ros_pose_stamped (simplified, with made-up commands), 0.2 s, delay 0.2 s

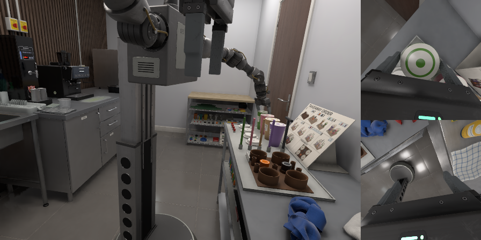R 373 -512 461, 0 0 -100, 0 -100 0, 110. L 485 785 144, 26 26 -93, 70 -71 0, 100. Base. Camera 462 -822 463, -37 89 -27, 92 39 5
right_pose: {position: {x: 0.3725, y: -0.5118, z: 0.4605}, orientation: {x: 1.000, y: 0.000, z: 0.000, w: 0.000}}
right_gripper: {position: 0.1100}
left_pose: {position: {x: 0.4846, y: 0.7848, z: 0.1436}, orientation: {x: -0.908, y: -0.374, z: -0.174, w: 0.073}}
left_gripper: {position: 0.1002}
base: {forward: 0.0000, left: 0.0000, turn_left: 0.000}

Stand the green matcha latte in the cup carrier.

right_pose: {position: {x: 0.3714, y: -0.5123, z: 0.4606}, orientation: {x: 1.000, y: 0.000, z: 0.000, w: 0.000}}
left_pose: {position: {x: 0.4855, y: 0.7867, z: 0.1383}, orientation: {x: -0.907, y: -0.374, z: -0.178, w: 0.072}}
left_gripper: {position: 0.0822}
